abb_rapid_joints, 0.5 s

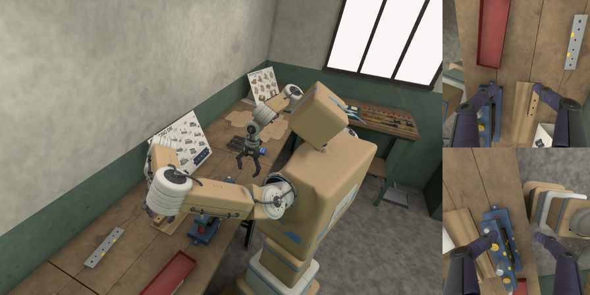R joints 117 -8 -94 96 -80 25 10, 304 -3 208, 0 0 -100, -100 -8 0, 62, tips 0 -39 146, 0 39 146. L joints 138 60 -133 106 -84 21 -24, 343 447 197, 0 0 -100, 89 46 0, 58, tips 0 37 146, 0 -37 147. Torso joints 511. Base. Camera -232 777 938, 56 -62 -55, -70 -71 7
T_ROB_R: MoveAbsJ [117.2,-7.7,-93.8,95.5,-79.7,24.6,10.3], vmax, fine, tool0;
T_ROB_R: g_MoveTo 61.9;
T_ROB_R: Set_thumb [0.0,-39.5,145.8];
T_ROB_R: Set_index [0.0,39.0,146.5];
T_ROB_L: MoveAbsJ [138.3,60.0,-133.2,106.5,-83.6,20.6,-23.5], vmax, fine, tool0;
T_ROB_L: g_MoveTo 57.8;
T_ROB_L: Set_thumb [0.0,37.4,146.3];
T_ROB_L: Set_index [0.0,-37.0,146.7];
Set_torso [511.3];
Set_base [0.0,0.0,0.0];

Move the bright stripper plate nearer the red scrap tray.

T_ROB_R: MoveAbsJ [116.9,-7.7,-91.9,95.1,-81.9,24.4,9.8], vmax, fine, tool0;
T_ROB_R: g_MoveTo 62.4;
T_ROB_R: Set_thumb [0.0,-39.2,146.1];
T_ROB_R: Set_index [0.0,39.4,146.5];
T_ROB_L: MoveAbsJ [139.5,59.8,-133.4,106.5,-84.1,21.2,-23.6], vmax, fine, tool0;
T_ROB_L: g_MoveTo 57.7;
T_ROB_L: Set_thumb [0.0,37.1,146.5];
T_ROB_L: Set_index [0.0,-36.7,147.1];
Set_torso [496.8];
